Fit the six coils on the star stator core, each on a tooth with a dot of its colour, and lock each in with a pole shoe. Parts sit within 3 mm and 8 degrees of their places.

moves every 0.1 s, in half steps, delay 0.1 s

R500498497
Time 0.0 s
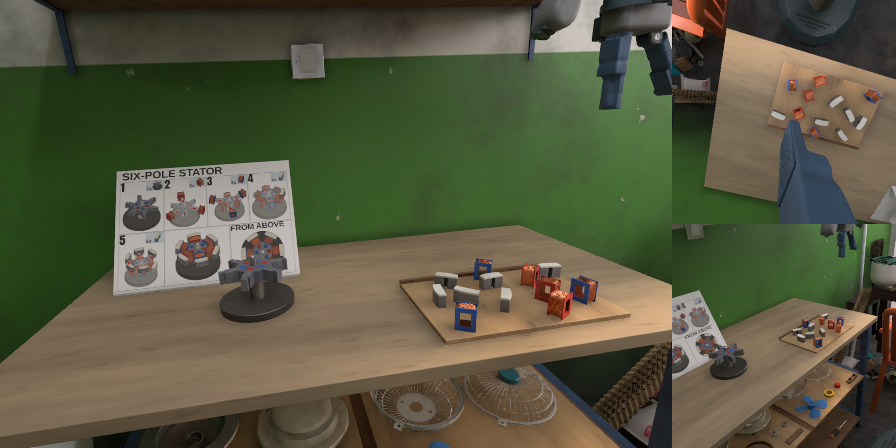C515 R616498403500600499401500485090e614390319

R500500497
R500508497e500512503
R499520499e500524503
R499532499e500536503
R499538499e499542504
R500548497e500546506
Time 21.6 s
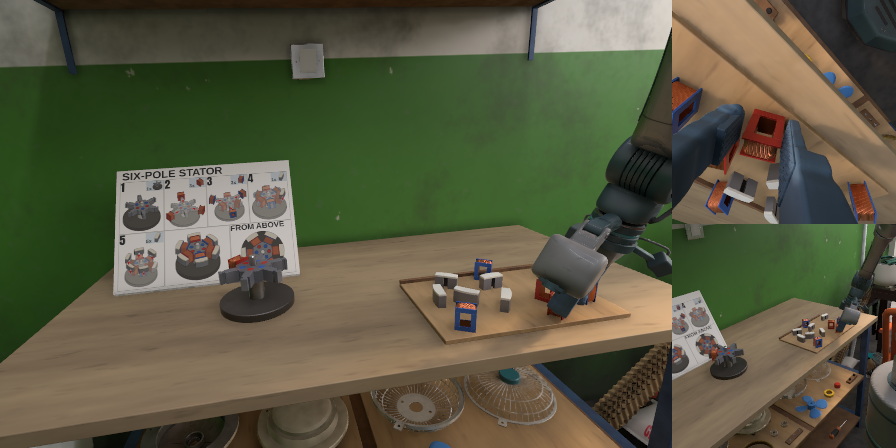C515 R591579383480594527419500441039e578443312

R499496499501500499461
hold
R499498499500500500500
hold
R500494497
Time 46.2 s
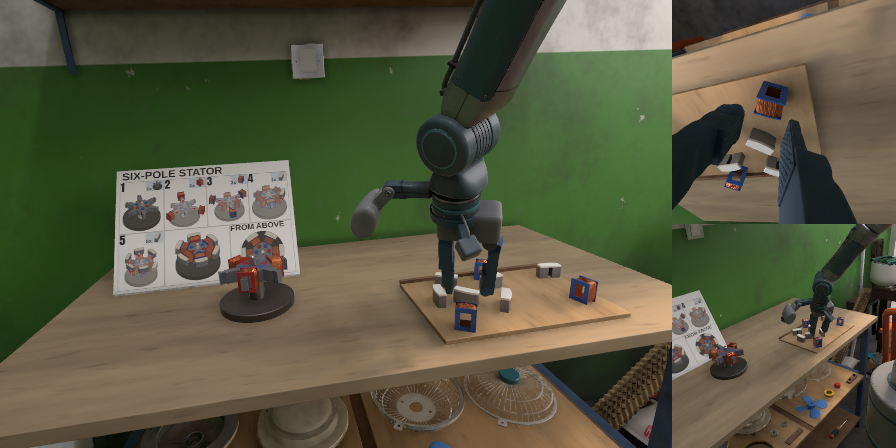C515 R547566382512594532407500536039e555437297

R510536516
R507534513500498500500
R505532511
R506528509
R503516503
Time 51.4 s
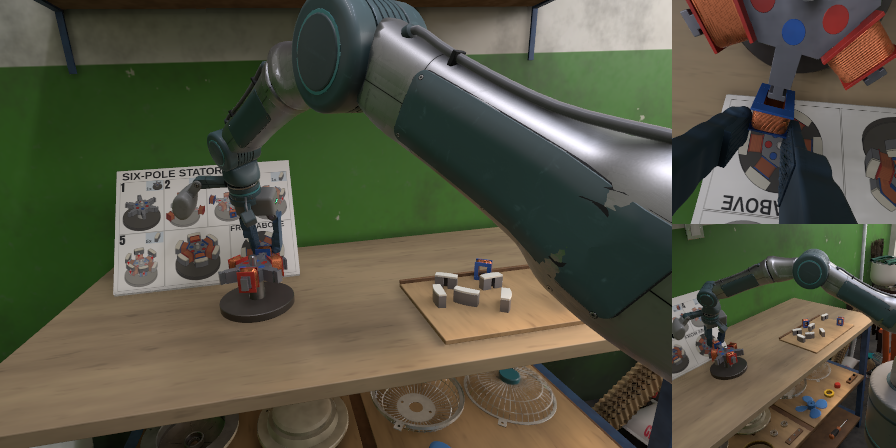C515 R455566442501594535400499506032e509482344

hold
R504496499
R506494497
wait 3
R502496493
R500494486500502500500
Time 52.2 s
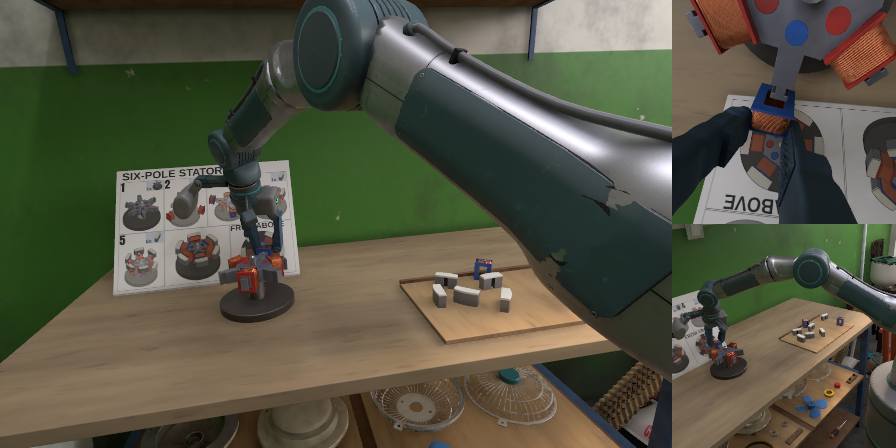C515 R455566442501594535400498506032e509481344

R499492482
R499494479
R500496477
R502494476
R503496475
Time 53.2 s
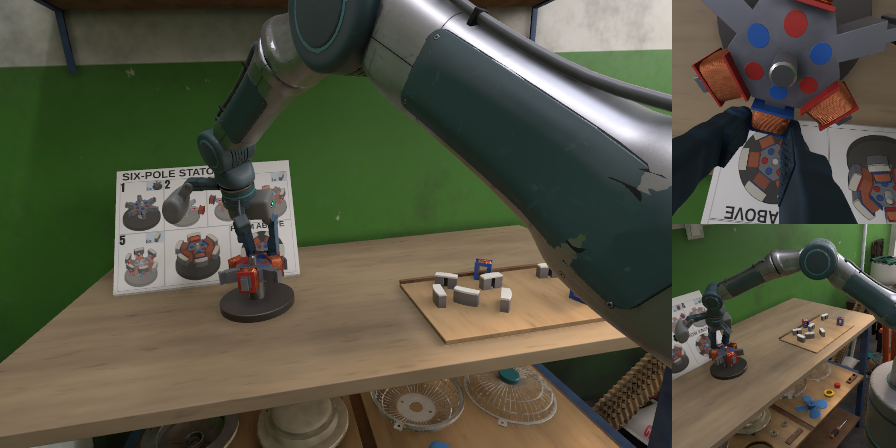C515 R454566431501593536400499507032e510474337

hold
hold
R503496494500500500510
R503496494500500500507
hold
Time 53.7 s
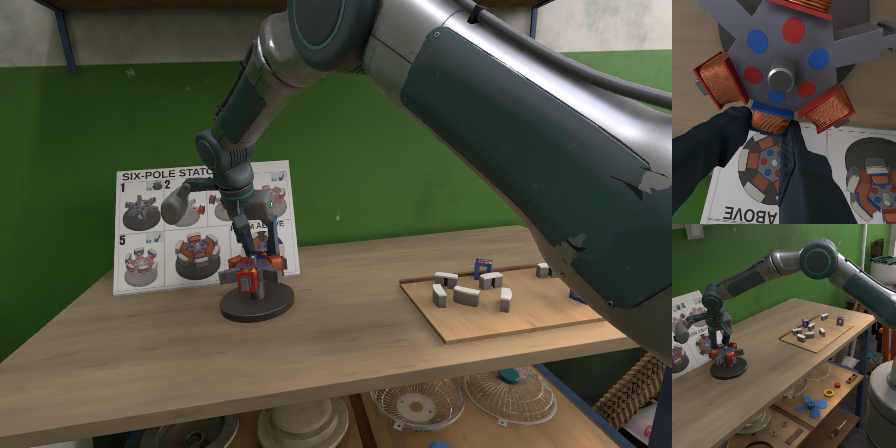C515 R454566431502593536400499507032e509473337

hold
R503498497
R500500500
R499496501
R500476500
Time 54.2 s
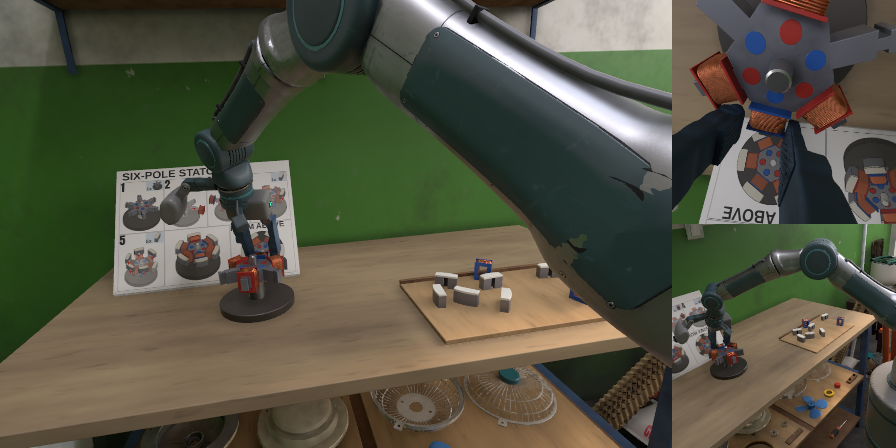C515 R454566431502594535400499507039e509474337

R503448500
R511426497500502500500
R526422495500504503500
R557444487500512506500
R589476480498518510500
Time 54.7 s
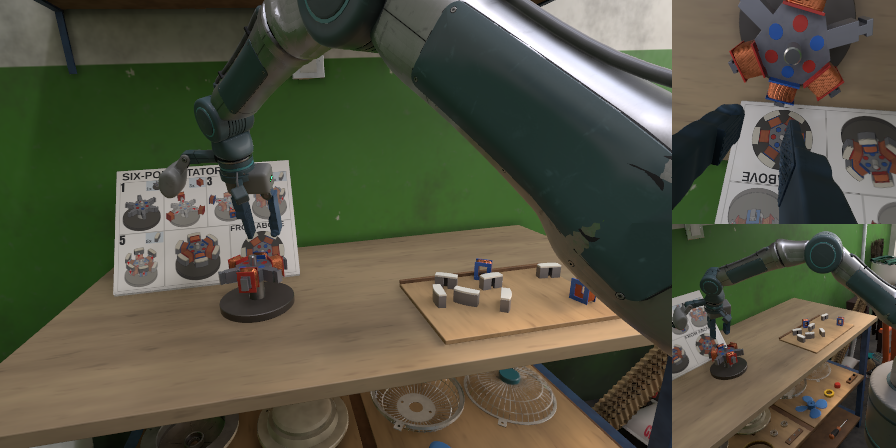C515 R457551430501594535400498509039e512469335

R606496478497520511500
R609502478498520513500
R608504476497520511500
R608504476497522511500
R606504478497522508500
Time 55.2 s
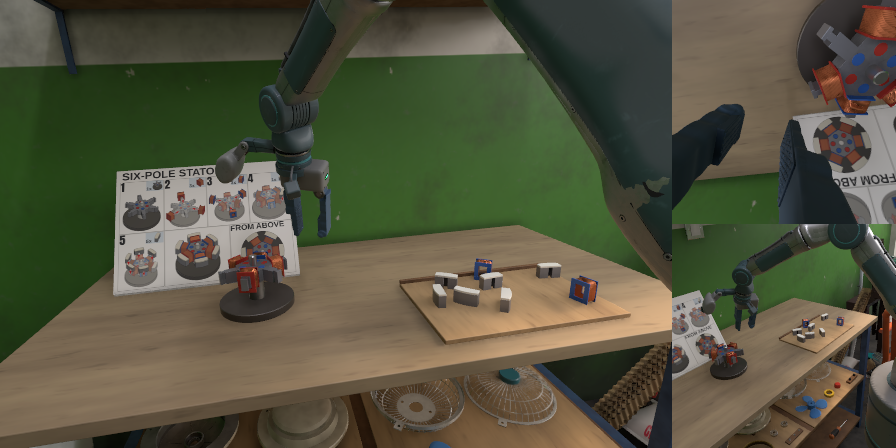C515 R484551424497594534405488527039e528454327

R608504476497522508500
R608502476496522507500
R609502478496522507500
R609504478496522504500
R611504476496522501500
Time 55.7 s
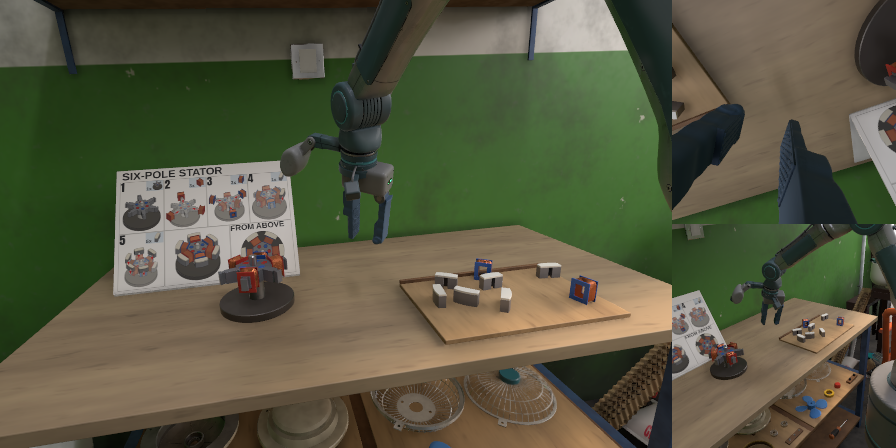C515 R510553419496595532412481544039e542446320

R608504476494522500500
R608504476494522500500
R609504478494524497500
R611504476494524494500
R609504475494524491500
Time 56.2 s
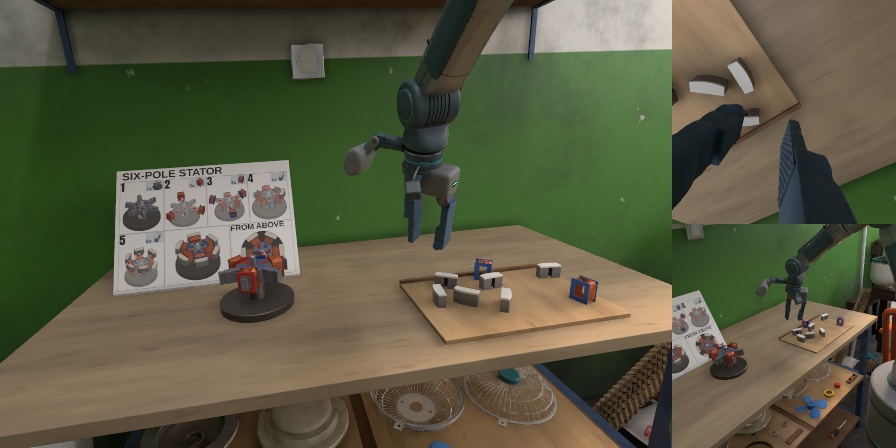C515 R541554412502596528425483564039e553443314

R609504475494524491500
R609504478495524489500
R611504476495526489500
R611502476496526487500
R611502476497524486500
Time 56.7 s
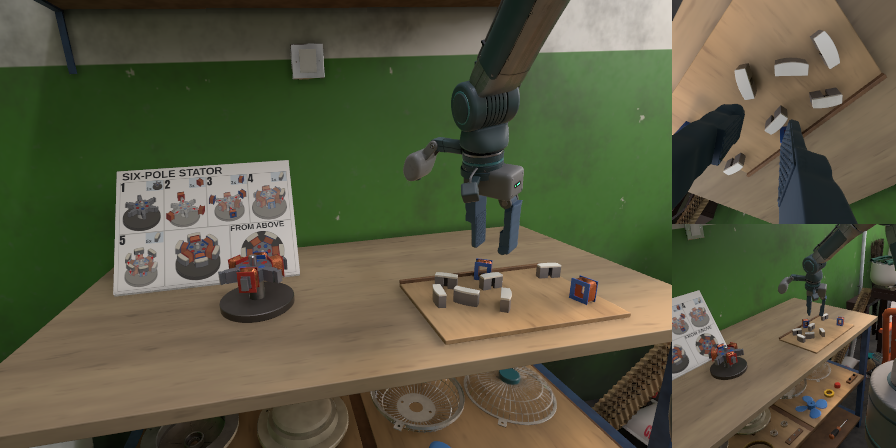C515 R570556406514597521440491580039e560441312

R611502476496524484500
R608506476496524484500
R602518482500522486500
R589532489500518489500
R562542495500510492500
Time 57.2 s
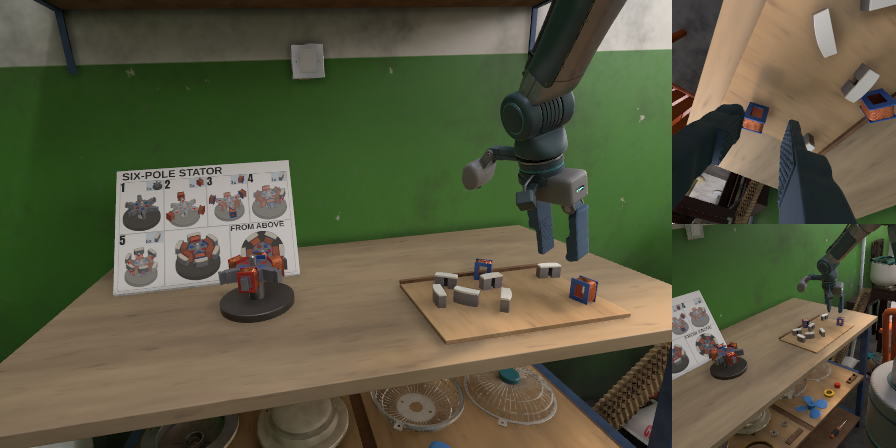C515 R598560400528595515458498591039e566442314

R534542503500504494500
R513526502
R503508500
R499498499
hold
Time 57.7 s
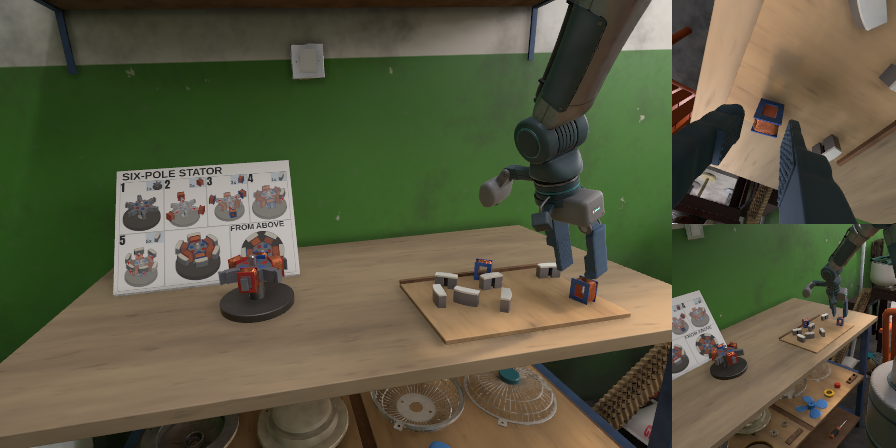C515 R605567400531594514461500592039e569445320

hold
hold
hold
R496498499
hold
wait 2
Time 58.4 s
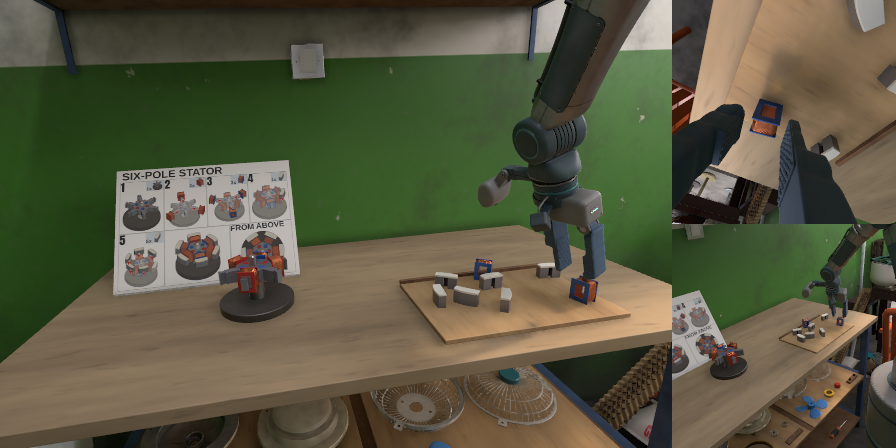C515 R605567401532594514461500592039e569445320

R500512497
R501530496
R504538499
R507534502
R510530502
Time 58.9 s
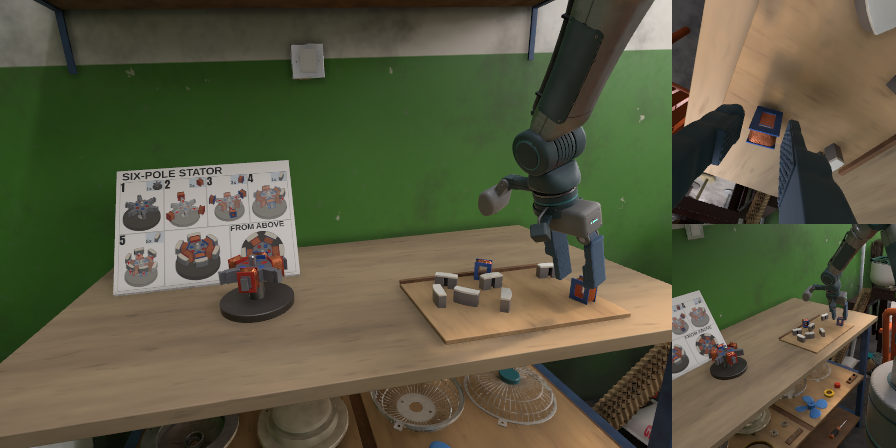C515 R605573400532594514461500592039e570447323

R508526500
R504516499
hold
hold
R499496499500500500461
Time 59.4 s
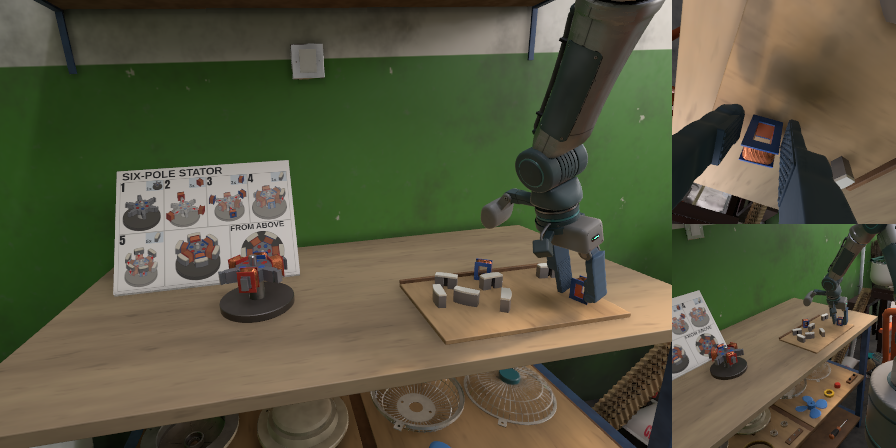C515 R607579401532594514461500592039e572450327

hold
hold
hold
R499494499
R499478499
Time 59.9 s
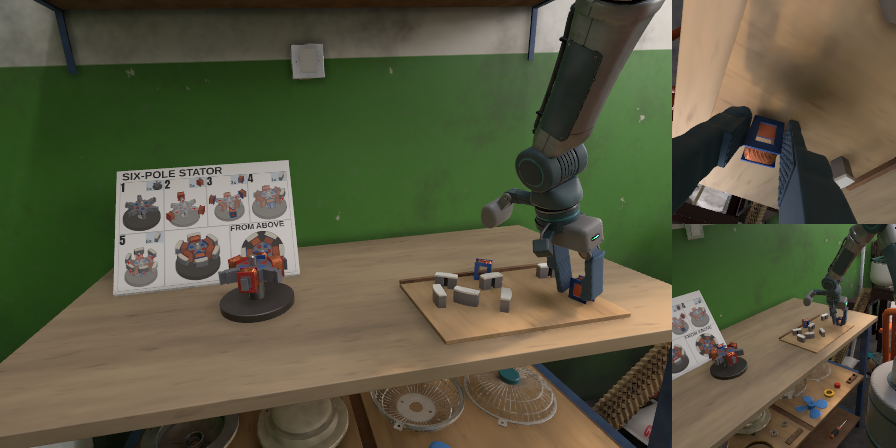C515 R607579401532594514461500592032e572450327

R499458499
R499440499
R499432499
R499440499
R499454499
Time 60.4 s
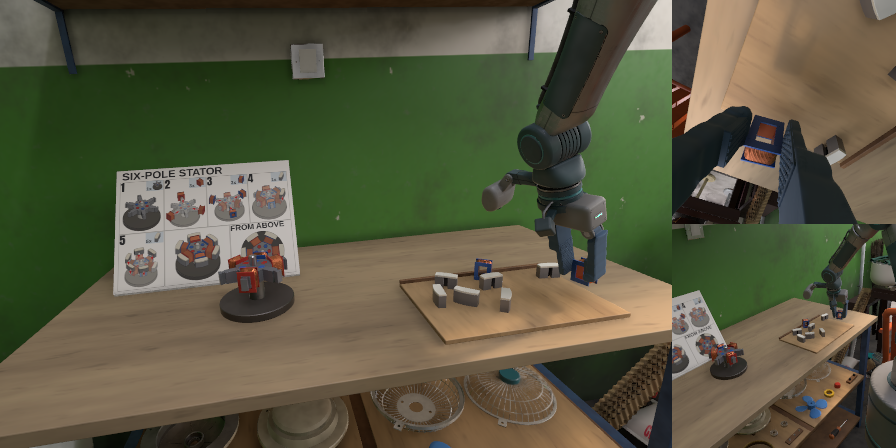C515 R607568401531594514461500592032e570446321

R499474499
hold
hold
R475494497499490501500
R449492496497478503500
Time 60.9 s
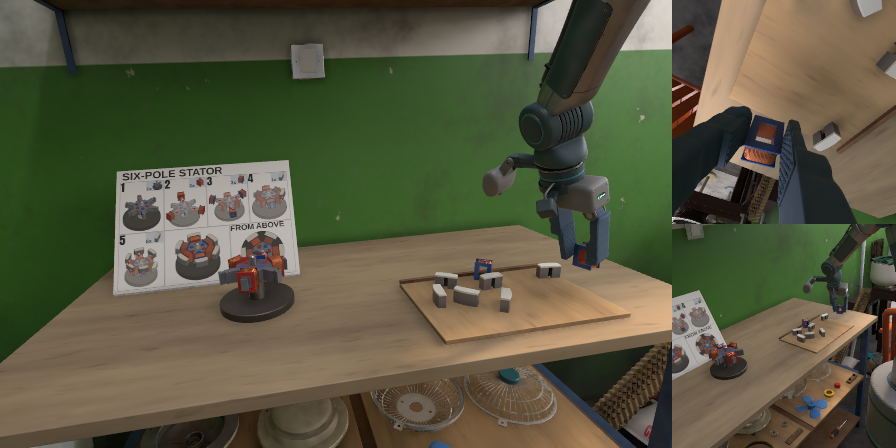C515 R607562401531594513461500592032e570444318

R432490496496470504500
R429492496496466507500
R427492496496464507500
R427490496497466506500
R427490496499466504500
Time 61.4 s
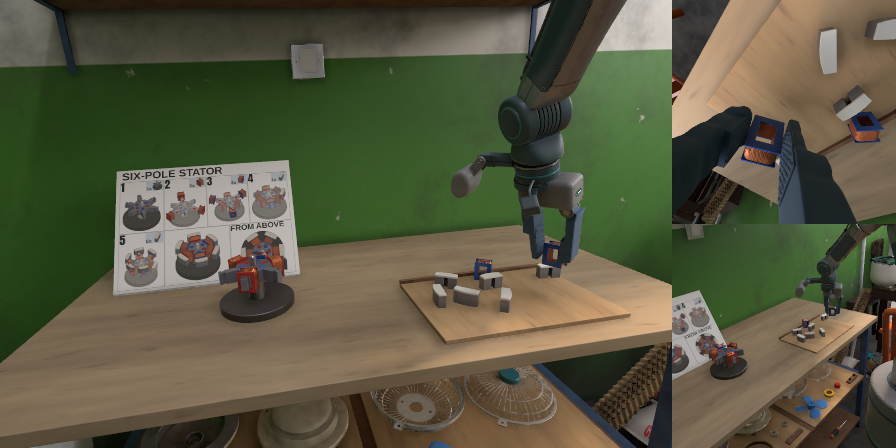C515 R591561401523596518438501578032e565442314

R427490496500466506500
R427490496500466506500
R428492495499464504500
R427490496499464504500
R427490496500466506500
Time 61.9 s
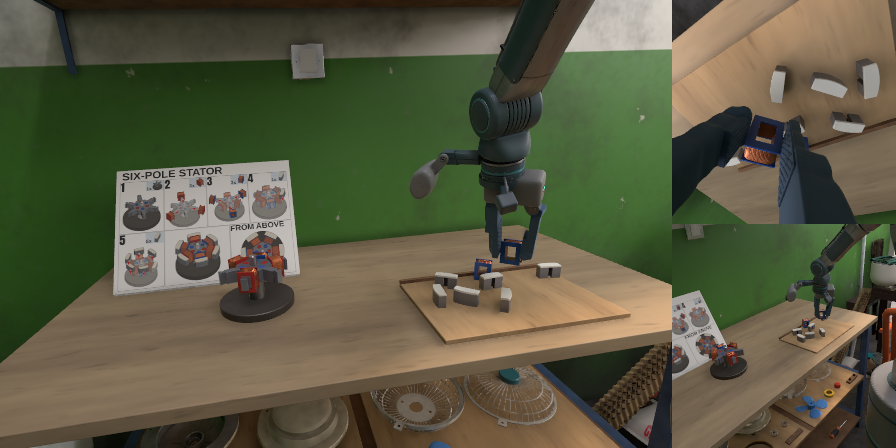C515 R574559400515596522418499558032e561440309

R427490496501466504500
R427490496501464504500
R427490496500464503500
R427490496500464503500
R427490496501464501500
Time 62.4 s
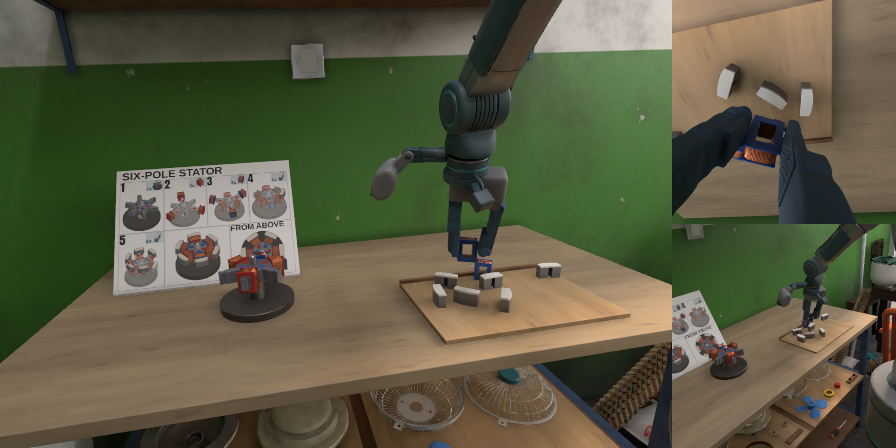C515 R554557400504597526404496528032e557439306

R427490496501466501500
R427490496503466503500
R428492495503464503500
R428490495501464501500
R427490496501466501500
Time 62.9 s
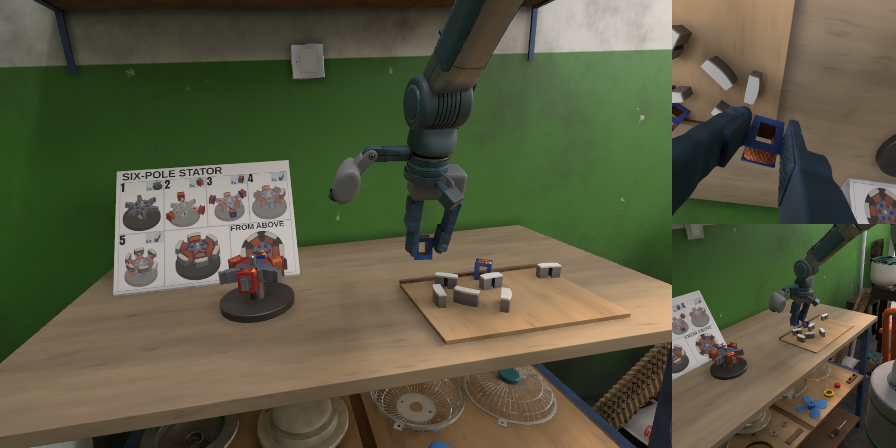C515 R533555399494596527400495492032e553439305

R425490495501466501500
R427490493501464501500
R428490495501464501500
R428490495501466501500
R427490496501466501500
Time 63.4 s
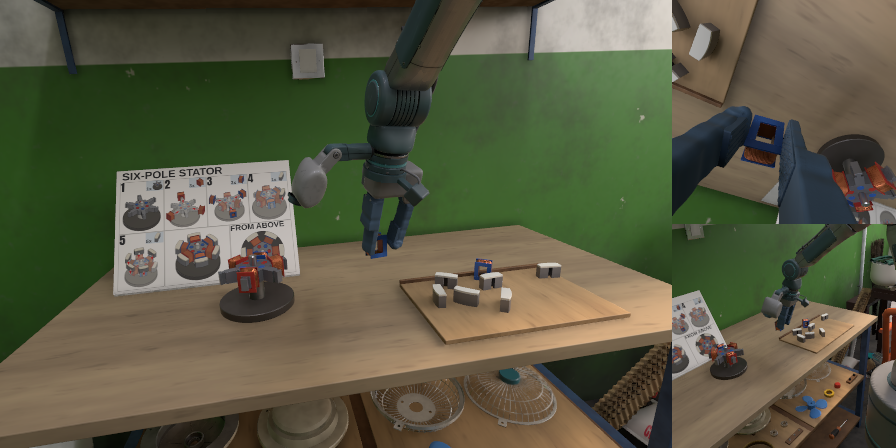C515 R515553399486596525407496464032e549440307

R428490495504464501500
R428490495504464501500
R428490495503466503500
R428490495503466503500
R429492493506466503500
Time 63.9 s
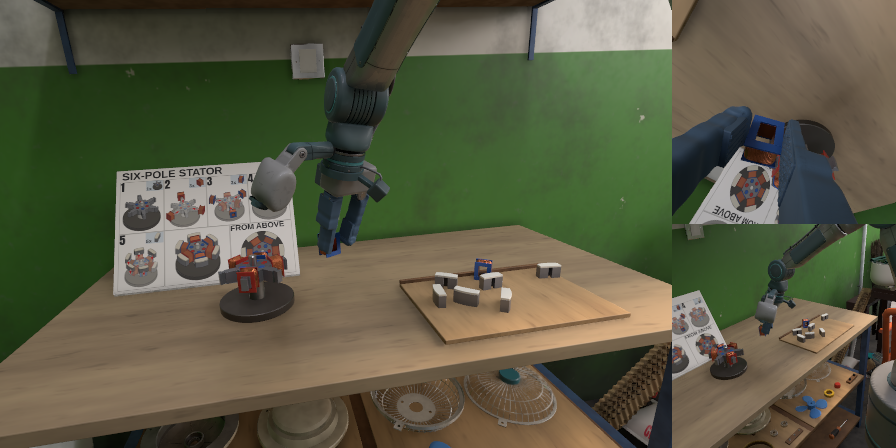C515 R493551398477595521425497433032e543442310

R432506493506466503500
R439526495506470503500
R460548499503480503500
R483560497
R499560499501498501500
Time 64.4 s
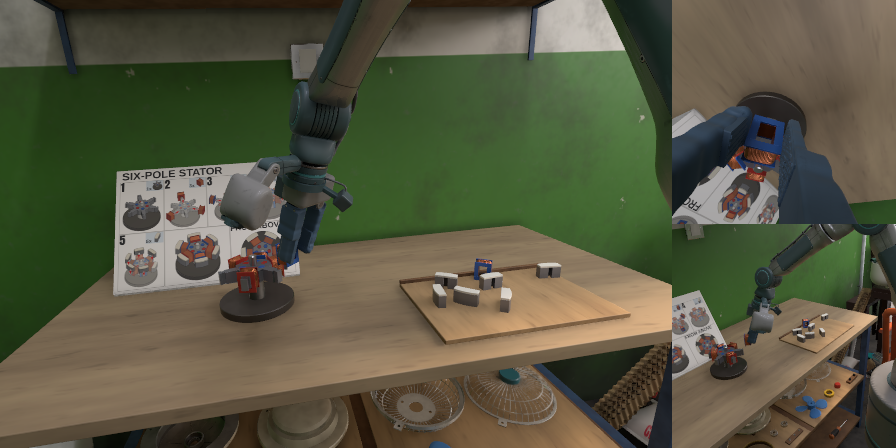C515 R477557397471594517447498415032e536446316

R503550497
R503528497
hold
hold
hold
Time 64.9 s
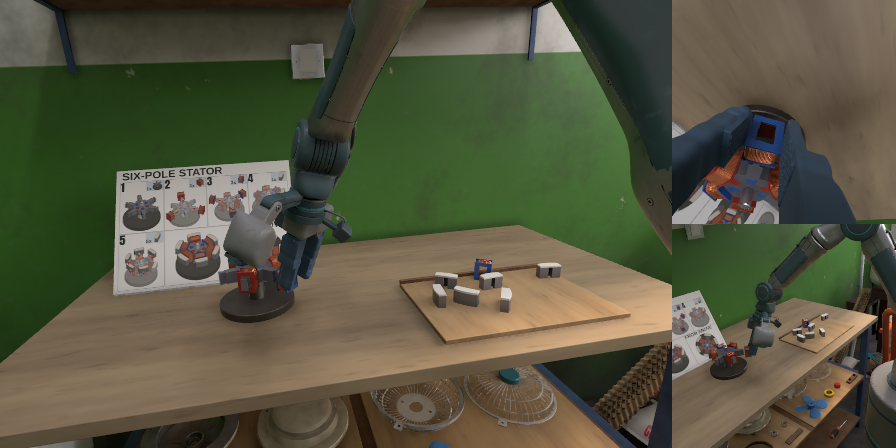C515 R476568397470594517447499415032e533449320

hold
R504498499
hold
R504496499
hold
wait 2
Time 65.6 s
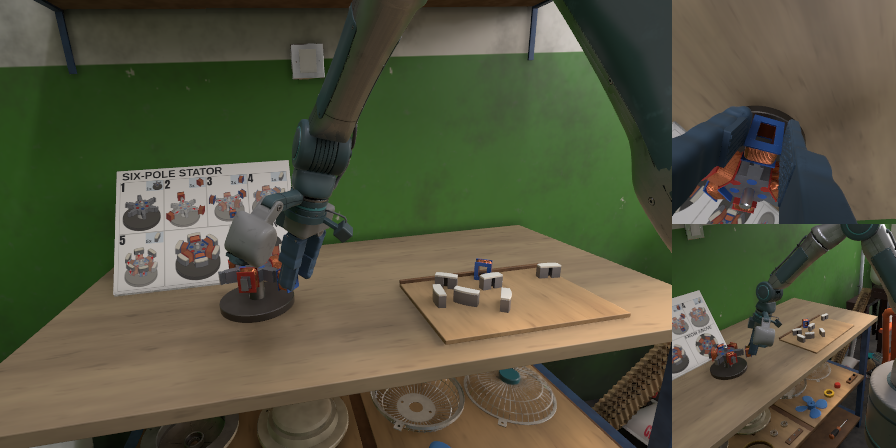C515 R477568397470594517447499415032e534449320

R497498503501500501500
R493500507
R489500508
R486498508501502501500
R483496508
R480500511
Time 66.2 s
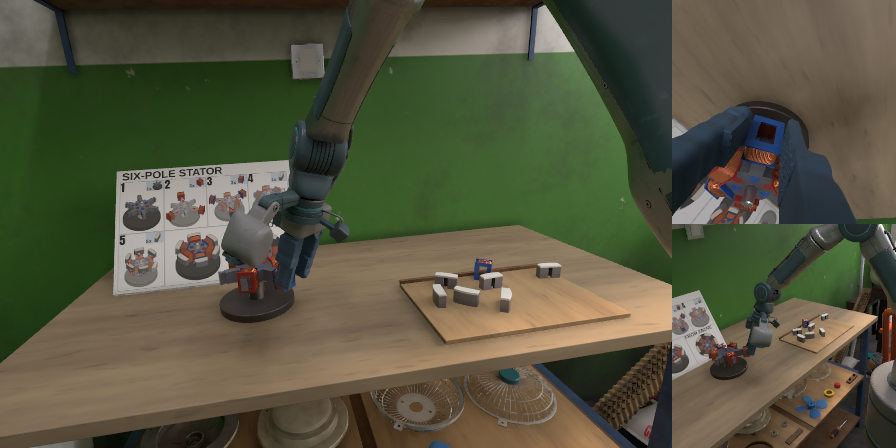C515 R474568399469593518447499415032e532450321

R483498511
R480500514
R480500514
R481500512
R489500508
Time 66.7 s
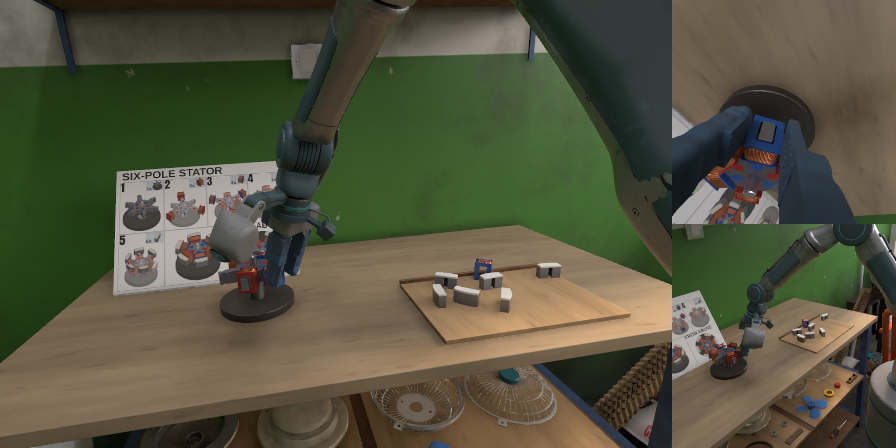C515 R469568402469594518447499415032e529452324

hold
hold
R499500501501500501510
R499500501500500500507
hold
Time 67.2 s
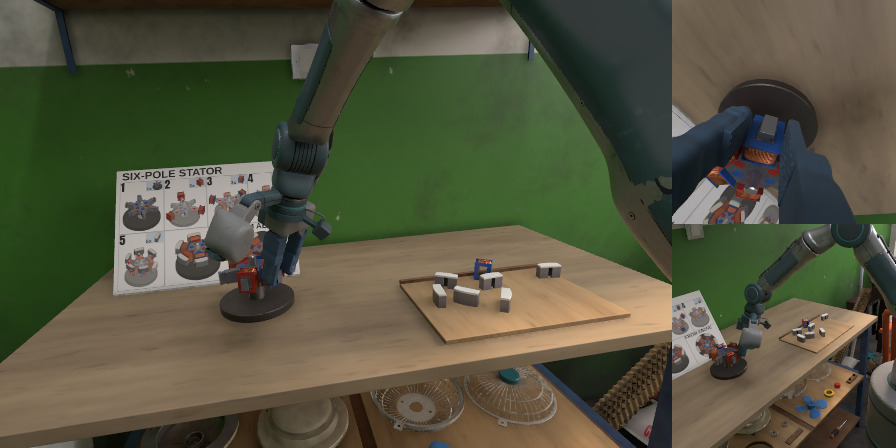C515 R467568403469593518447499415033e529453325

hold
hold
R504496493
R504482493
R503458494
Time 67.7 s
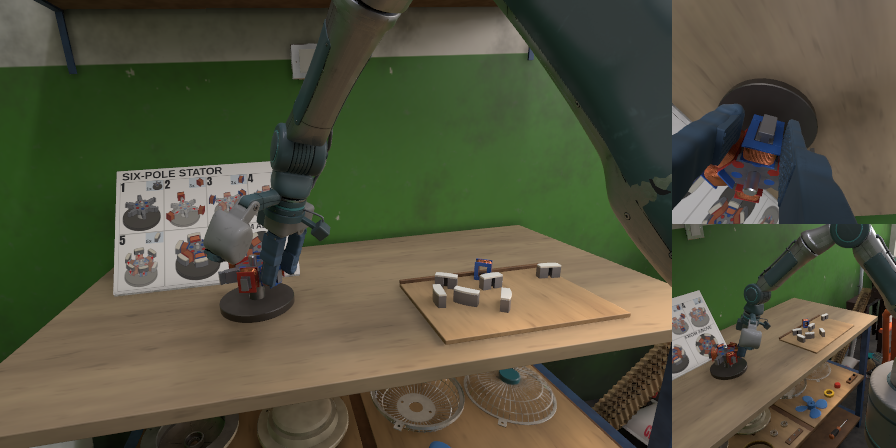C515 R467568403470594518447499415039e528453325

R509434497500504500500
R520420503499508499500
R541432508497516497500
R566464517497526497500
R582490521497534497500
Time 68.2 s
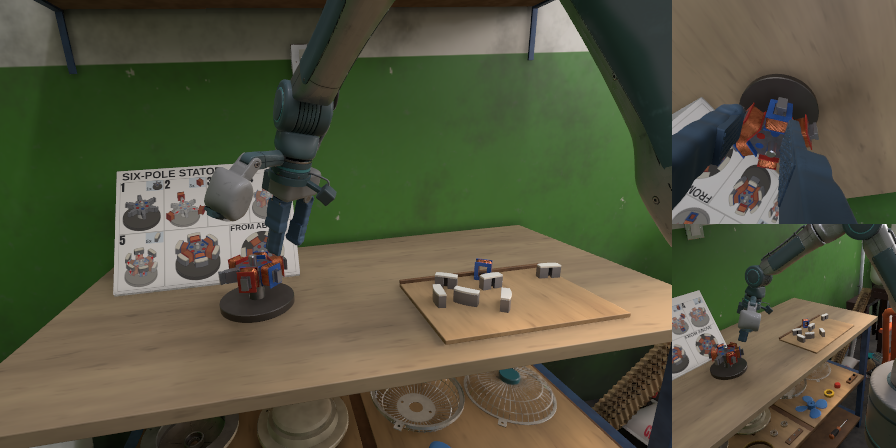C515 R473552404472594519440499420039e533448319

R589502523497536497500
R589502520499536499500
R589502520500536497500
R589502520500536497500
R590502521500536497500
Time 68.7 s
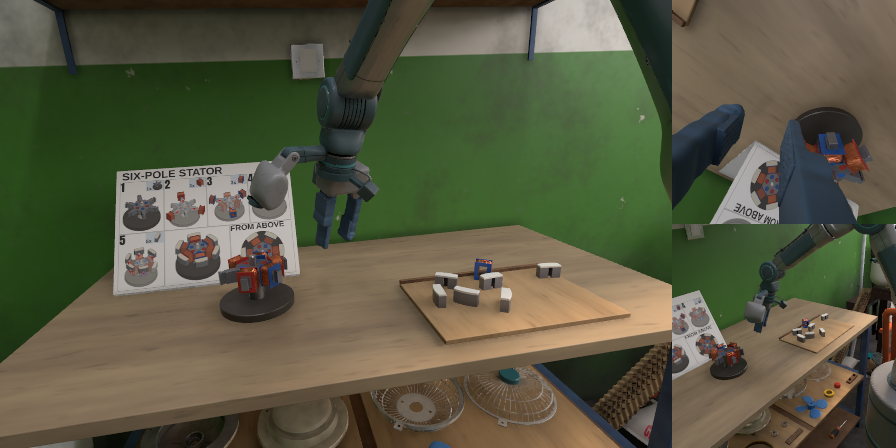C515 R494553409480595525419498442039e541445317

R590502521500536500500
R587502521500538500500
R587502521500538497500
R587502521500536497500
R589502520501536499500
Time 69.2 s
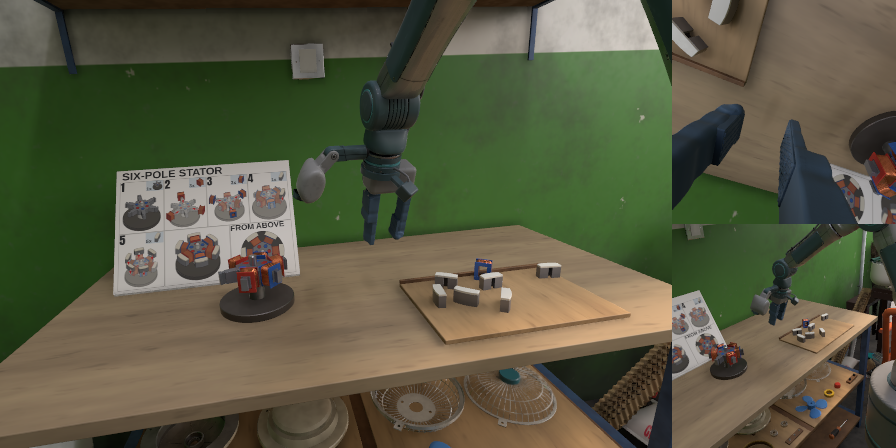C515 R519554416491595529403499476039e547444317

R589502520501536499500
R587502518500536497500
R589502520500536497500
R587502521501536499500
R586502520503536497500
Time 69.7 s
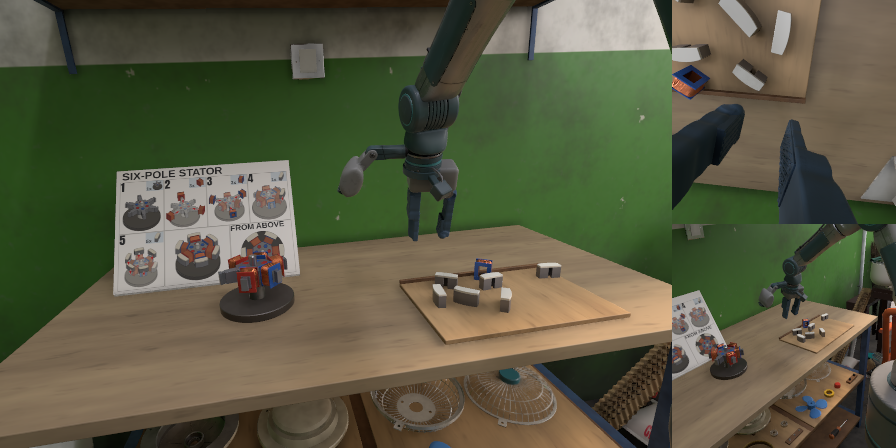C515 R543555421502595530400499509039e553445320

R587502518503536497500
R587500518503536497500
R587508521503536497500
R583522525506534497500
R566538525506526497500
